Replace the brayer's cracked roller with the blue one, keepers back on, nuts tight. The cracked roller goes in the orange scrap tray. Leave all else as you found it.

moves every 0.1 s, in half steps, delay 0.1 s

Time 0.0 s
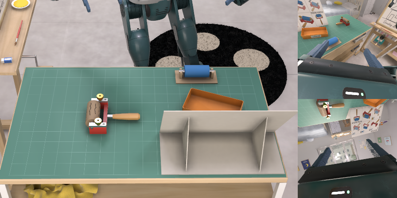C544 R466755637535542416593493536110e406786717 L574780692431535437434505575110e618822769

hold
Re506510494
Re519524483
Re528532474
R503500499e533536470
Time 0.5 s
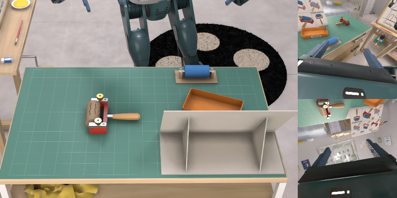C544 R466755637535542416593493536110e409790713 L574780692431535437434505575110e618822769

Re534536471
Re540534469
R502502501e545536468
Re542530469
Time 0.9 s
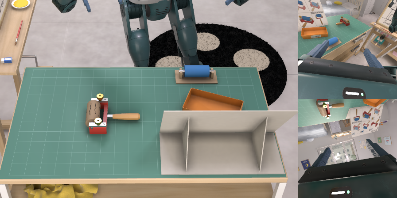C544 R466755637535542416593493535110e417798707 L574780692431535437434505575110e618822769

hold
hold
hold
hold
R504500502500498500460 L500502496500500500460
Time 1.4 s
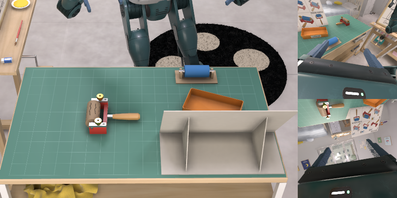C544 R466755637535542416593493535110e420800704 L574780692431535437434505575110e618822769

R521506512500498500460 L501506478500504496460
R541514525500500500460 L500512454503508490460
R562520537500500500460 L500522429504512484460
R553516532500500500460 L500526418505514482460
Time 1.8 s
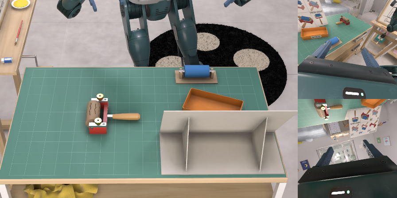C544 R472757640535542416593493536083e421800704 L573782685430539440437507578087e620819761

R526508515500500500460 L500518443502508488460
R505502503501500498462 L500506479500502496500
hold
hold
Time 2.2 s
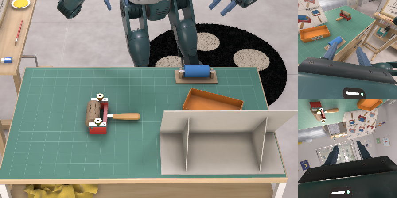C544 R478759644536542416593492536047e421800704 L573785675430545445442510581051e620816755

hold
hold
hold
R523508495504496505500e502486485 L500506479502504496500e495494481
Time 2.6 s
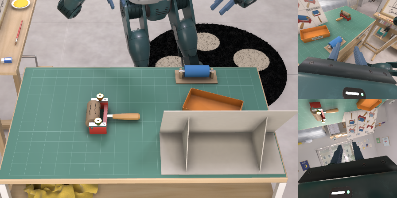C544 R478759644536542417593492536032e421800704 L573785675430545444442510581042e620816755

R550516489510492508500 L501512457503508490500e494484460
R577524481514488512500 L501520432503510486500
R592528482517486514500e517442432 L502526419504512484500
R602532490521484516500e551458421 L502526410505516482500
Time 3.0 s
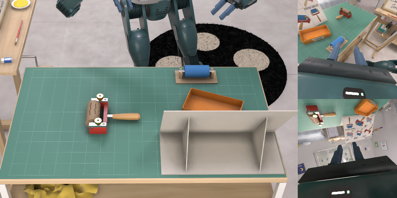C544 R489763640537551422591495541032e422790694 L573789665431552450448513585042e619811744

R605534501523482517500e579480420 L502526405504516480500
R604534523523480517500e580478430 L500528404504514480500
R596534546523480517500e564464442 L499528406504514480500
R585532565520482518500e548450451 L500526409503514481500
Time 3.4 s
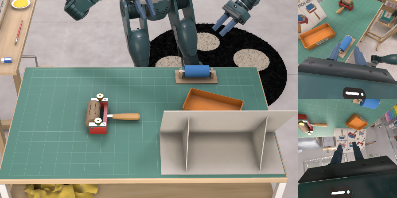C544 R511771642539568437586498551032e437784678 L572795645434563460461516591042e615798728

R574530577521482516500e544446458 L501524416503514481500
R569530586521484516500e549446461 L503520433502510485500
R564530590521484516500e554446464 L501512453501506489500
R564528590521484516500e560442467 L500506475
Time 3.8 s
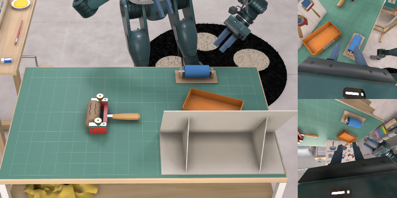C544 R527778658536581453580500560032e447772669 L572800629438572468472517594042e609785716

R564528590522484514500e568444472 L500502491499500497500
R564528590522484514500e574442477
R563528589521484516500e574434482
R558526585519484515500e579448489
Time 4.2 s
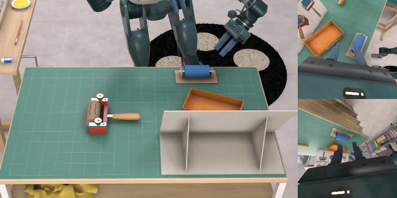C544 R541784677530590470573498569032e463759664 L572800627439573469473518595042e608784716

R555524578518486512500e583480495
R545518564516488509500
R530512544512492507500
R515506522
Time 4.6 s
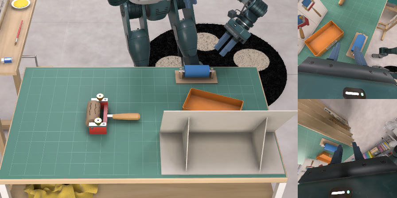C544 R551788690525595483567496574032e476756663 L573800627439573469473518595042e608784716

R505502507502498501500
hold
hold
B501499499
B503495497
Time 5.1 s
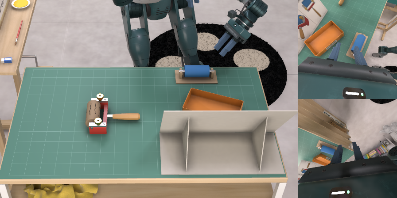C544 R553789693523596486565495575032e479757663 L572800627439573469473518595042e608784716

B506490494
B509485490
B512480487
B515475484
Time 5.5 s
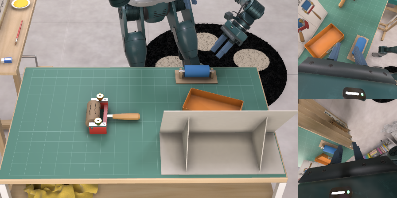C544 R549789689523596485567495574032e475757660 L567800623439573470474518595042e605784711

B518472482
B520469479
B521466478
B521464477
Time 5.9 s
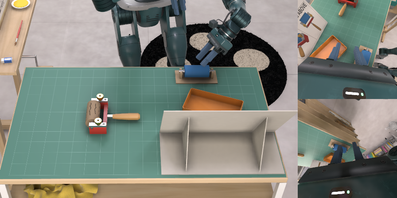C544 R534789675522596484571495570032e456757650 L548800608437573473480518596042e589784691

B522462476
B523462475
B523463475
B522464476
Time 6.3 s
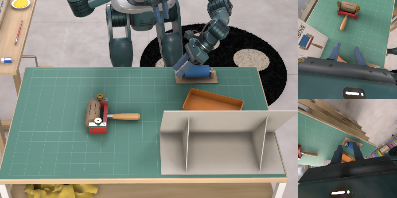C544 R515789660521596482576495565032e435757640 L524800591435573478487518598042e571784671

B520466478
B519468480
B517472482
B515476484
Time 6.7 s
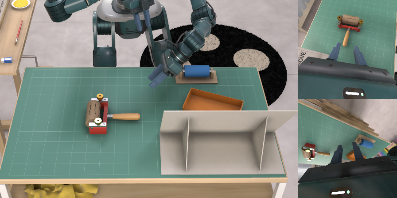C544 R497789647520596481580495560032e417757633 L502800579434573482494518598042e555784656

B512480486
B509485490
B506490493
B504495497
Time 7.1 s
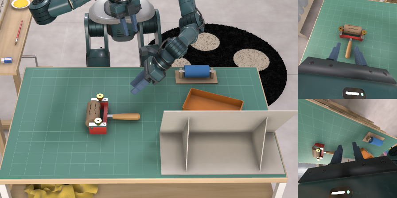C544 R486789641519596480582495557032e408757630 L489800572434573485497518598042e546784648

hold
hold
hold
hold
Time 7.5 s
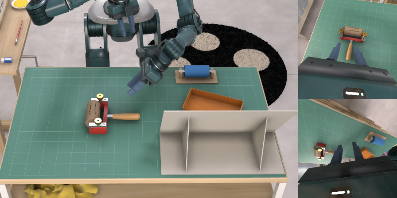C544 R486789640519596480582495556032e407757630 L488800571433573485498518598042e546784648

hold
hold
R500502500 L500502500
R500514500e500514500 L500514500e500514500
R500530500e500530500 L500530500e500530500
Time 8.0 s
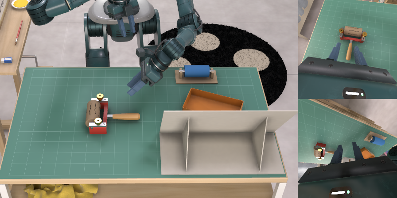C544 R486789640519596480582495556032e407757630 L488800571433573485498518598042e546784648

R500542500e500542500 L500542500e500542500
R500542500e500542500 L500542500e500542500
R500534500e500536500 L500534500e500536500
R500518500 L500518500e501520498
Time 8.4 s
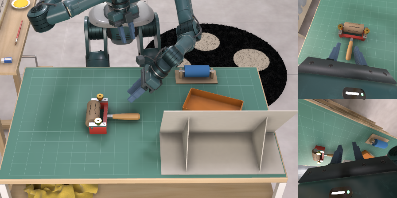C544 R486799640519596480582495556032e407766630 L488810571433573485498518598042e546794648

hold
hold
hold
R500502500
L500502500
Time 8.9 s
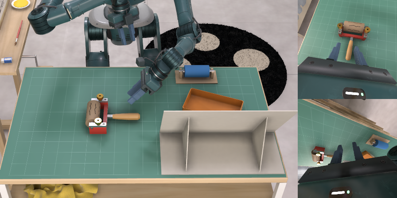C544 R486799640519596480582495556032e407767630 L488810571433573485498518598042e546794648

L500516500
L499536502
L498556504
L498564504
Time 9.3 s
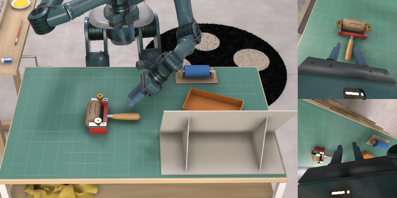C544 R486799640519596480582495556032e407767630 L488817572433573485498518598042e546798649

L498568504500502500500
L498568504
L496558503
L499546502
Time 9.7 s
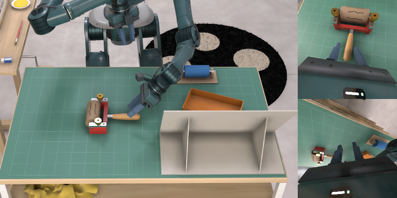C544 R486799640519596480582495556032e407767630 L487831573433573486499518598042e545803652

L500534500
L499528502
L499518502
L500508500
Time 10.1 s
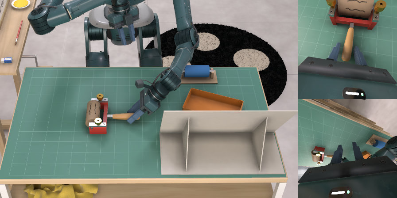C544 R486799640519596480582495556032e407767630 L487837573433573486499518598042e545805653

hold
hold
L500506500501500498460
L500506500501500498460
L501504498498500499463
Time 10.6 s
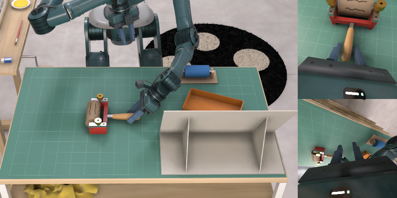C544 R486799640519596480582495556032e407767630 L487837573433573486499518598033e545804653

hold
hold
hold
hold
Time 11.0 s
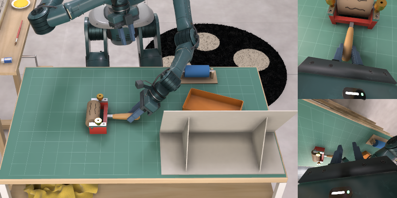C544 R486799640519596480582495556032e407767630 L487837573433573486499518598025e545805653

hold
R494508483503500504500 L508502514e507518513
R486516463506498506500 L519502531500502500500
R479524443510498510500 L530502549500506500500
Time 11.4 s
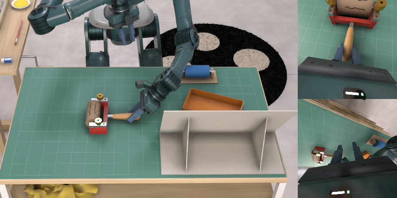C544 R485801638518597481582496557032e405768630 L488837575433573486498518598025e547808655

R473530428511496513500 L536502559
R471532420513496514500 L537502562499506497500
R469532419513496514500 L535502561499508497500
R471532424511498513500 L531502551
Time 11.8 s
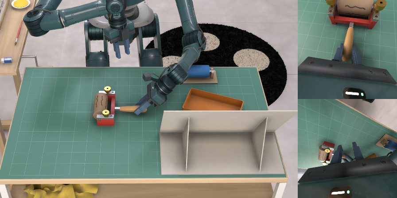C544 R479807622510599491581497559032e402771631 L495837586432573488501518598025e557815664

R473534433511498513500 L523502540501506498500
R483536456509498512500 L512502523501504498500
R493538480507498508500
R498526495
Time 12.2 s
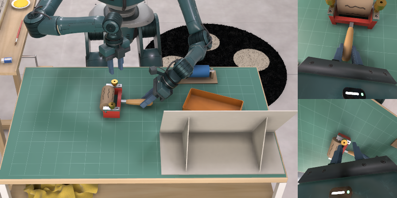C544 R474813611502600499580499560032e403772631 L499837593432573489504518598025e560817667

hold
hold
hold
hold
